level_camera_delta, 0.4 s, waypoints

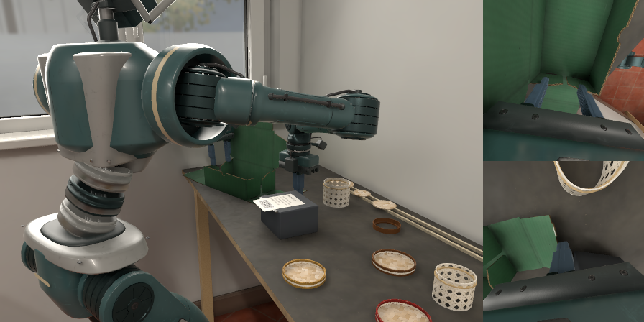R 157 404 1016, 1 100 0, 69 0 -73, 0. L -84 374 1275, 6 100 -5, -75 1 -66, 56. Base. Camera 454, -1 29 96, 100 2 0

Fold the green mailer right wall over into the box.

R487484516522501506500 L497515500499500502501 B500500500
